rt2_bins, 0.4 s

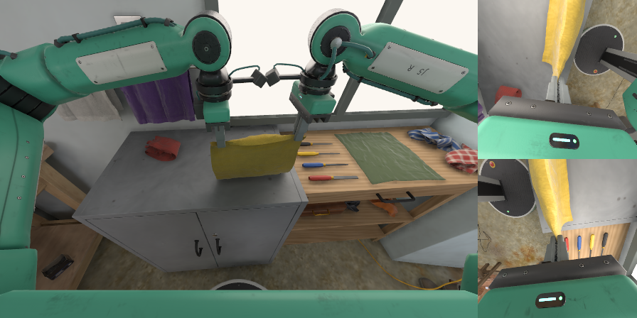R 479 -157 1118, 2 1 -100, 99 12 2, 2. L 453 45 1116, 3 -1 -100, -99 -11 -3, 2. Base. Head 0 45. Camera 136 -1 1372, 71 0 -71, 0 -100 0

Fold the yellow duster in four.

0 172 132 149 128 128 128 255 171 132 150 128 128 128 255 128 128 128 128 128
